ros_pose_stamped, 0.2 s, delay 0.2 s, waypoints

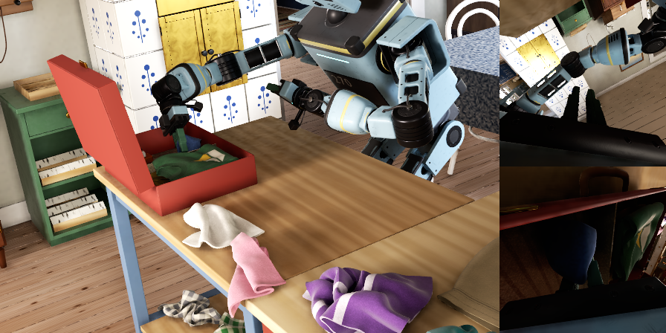R 717 -43 47, 16 64 -75, -14 77 63, 13. L 406 -10 168, 15 -99 6, 75 16 64, 13. Base. Camera 1476 1839 791, -43 -82 -38, -86 50 -11
right_pose: {position: {x: 0.7171, y: -0.0427, z: 0.0465}, orientation: {x: -0.039, y: 0.935, z: 0.339, w: 0.098}}
right_gripper: {position: 0.0135}
left_pose: {position: {x: 0.4059, y: -0.0104, z: 0.1679}, orientation: {x: 0.596, y: 0.336, z: -0.255, w: 0.683}}
left_gripper: {position: 0.0130}
base: {forward: 0.0000, left: 0.0000, turn_left: 0.000}

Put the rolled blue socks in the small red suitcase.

right_pose: {position: {x: 0.7168, y: -0.0530, z: 0.0396}, orientation: {x: -0.040, y: 0.935, z: 0.339, w: 0.098}}
right_gripper: {position: 0.0093}
left_pose: {position: {x: 0.4056, y: -0.0103, z: 0.1680}, orientation: {x: 0.596, y: 0.335, z: -0.255, w: 0.684}}
base: {forward: 0.0005, left: 0.0005, turn_left: 0.000}
